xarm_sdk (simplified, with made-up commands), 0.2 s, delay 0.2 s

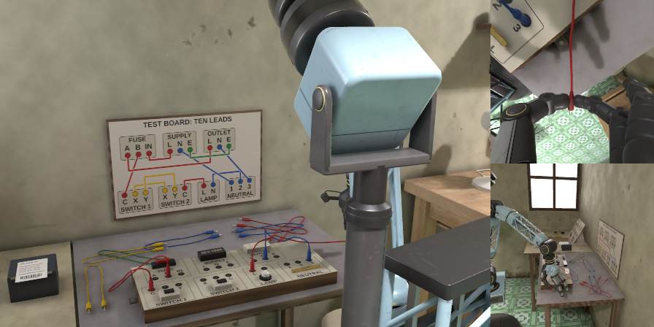R 481 -330 901, 5 -6 -100, 65 -76 8, 4, tips 0 -16 158, 30 98 175, 0 11 161, -30 98 174. Camera -469 645 1519, 82 -51 -27, -53 -85 0
arm.set_servo_cartesian([480.7, -330.4, 900.6, 175.5, 0.2, 40.4])
arm.set_gripper_position(21)
arm.move_thumb(0.0, -15.8, 158.4)
arm.move_index(30.3, 98.1, 174.6)
arm.move_middle(0.0, 11.2, 160.6)
arm.move_ring(-30.3, 98.4, 174.4)

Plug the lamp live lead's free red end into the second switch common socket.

arm.set_servo_cartesian([520.4, -315.0, 958.5, 175.2, -6.2, 32.5])
arm.set_gripper_position(0)
arm.move_thumb(0.0, -6.5, 153.2)
arm.move_index(30.3, 95.2, 176.1)
arm.move_middle(0.0, -3.3, 152.0)
arm.move_ring(-30.3, 95.2, 175.7)
